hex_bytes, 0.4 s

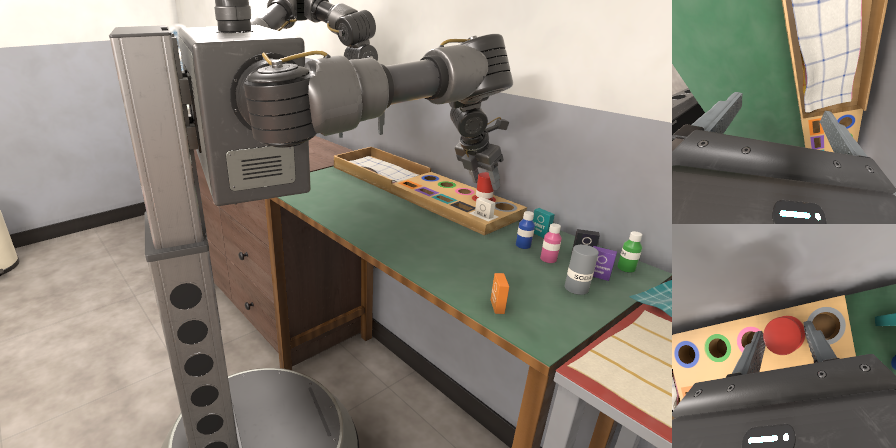R 391 465 1183, 38 88 27, 59 0 -81, 54. L 66 380 1379, 1 100 0, 98 -1 19, 110. Base. Camera 547, -1 44 90, 100 2 0

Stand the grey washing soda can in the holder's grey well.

7EE8136238008008005C6800800800800800800000800800800
